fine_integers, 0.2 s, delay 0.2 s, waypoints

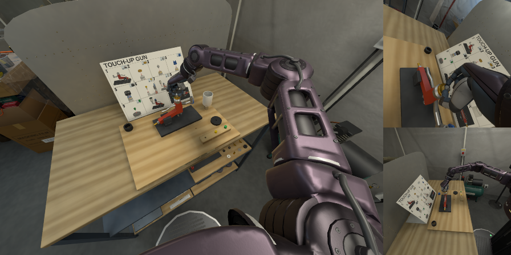R 599 -109 1026, 0 -1 -100, 57 82 -1, 5, tips 14 26 90, 15 50 91, 6 37 56, -8 33 51, -17 33 46. Base. Camera 125 -25 1380, 61 -20 -77, -31 -95 0
59945,-10930,102629,-9366,-29963,102,458,1442,2625,8971,1507,5017,9134,561,3669,5617,-777,3342,5083,-1735,3265,4591,0,0,0

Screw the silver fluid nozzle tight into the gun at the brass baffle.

59807,-11135,102547,-19487,-24653,151,0,1465,3215,8744,1619,4235,8730,529,3772,5257,-788,3432,4761,-1746,3368,4391,18,-8,-4
